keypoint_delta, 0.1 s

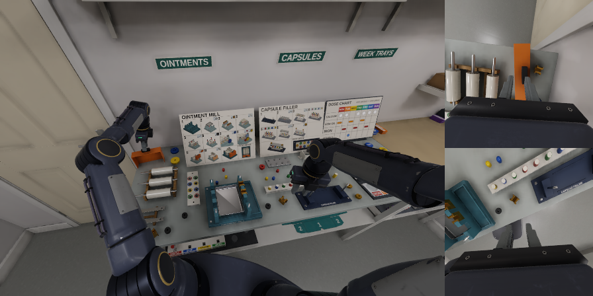R 296 528 309, 0 100 0, 98 0 -18, 30. L -415 564 596, -21 98 -5, -21 1 98, 24. Base. Camera 705, 0 69 72, 100 0 0

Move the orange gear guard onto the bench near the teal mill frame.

R499500500501501501501500501 L489503515491499493499499495 B500500500
